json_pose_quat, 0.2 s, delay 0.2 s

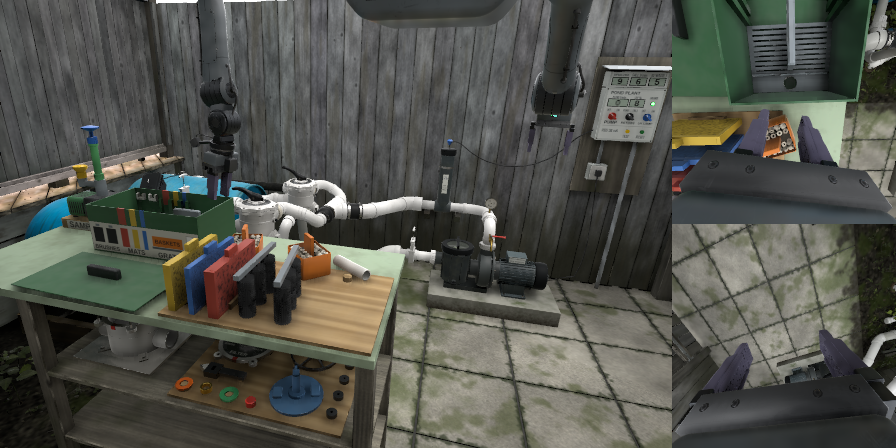R 583 -279 1158, 0 0 -100, 0 100 0, 94. L -1 582 1038, -4 16 -99, 100 -5 -5, 42. Base. Camera -905 -215 1373, 85 39 -35, 42 -91 2
{"right": {"position": [0.583, -0.279, 1.158], "rotation": [0.000, 0.000, -1.000, 0.000], "gripper": 0.094}, "left": {"position": [-0.001, 0.582, 1.038], "rotation": [0.074, -0.723, -0.686, -0.039], "gripper": 0.042}, "base": [0.000, 0.000, 0.000]}

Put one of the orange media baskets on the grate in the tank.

{"left": {"position": [0.004, 0.483, 1.037], "rotation": [0.024, -0.786, -0.617, 0.028]}}
